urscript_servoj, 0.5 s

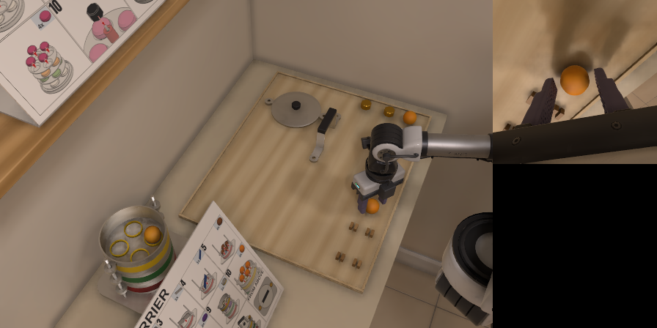R joints 112 89 -98 132 -96 85 54, 487 -253 896, 0 0 -100, -55 -84 0, 49. Torso joints 686. Base. Camera 329 495 1954, 36 -52 -78, -85 -52 -5
servoj([1.9474, 1.5559, -1.7070, 2.3040, -1.6733, 1.4802, 0.9399])
rq_move(141)
set_torso([0.686])
set_base([0.000, 0.000, 0.0000])

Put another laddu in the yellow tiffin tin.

servoj([1.9473, 1.5378, -1.7222, 2.3011, -1.6983, 1.4802, 0.9395])
rq_move(182)
